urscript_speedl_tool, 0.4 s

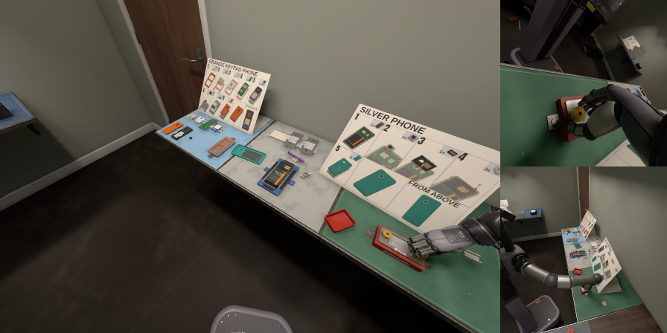R 497 544 166, 1 100 -1, -100 1 1, 32, tips 12 17 104, 17 61 105, 4 62 105, -11 62 102. Base. Camera 587, 0 73 68, 100 0 0

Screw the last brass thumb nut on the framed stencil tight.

speedl(in_tool([-0.002, 0.001, 0.002, -0.01, 0.00, -1.21]), a=5)
rq_move(152)
set_thumb([0.000, 0.000, 0.000])
set_index([0.000, 0.000, 0.000])
set_middle([0.000, 0.000, 0.000])
set_ring([0.000, 0.000, 0.000])
set_base([0.000, 0.000, 0.000])
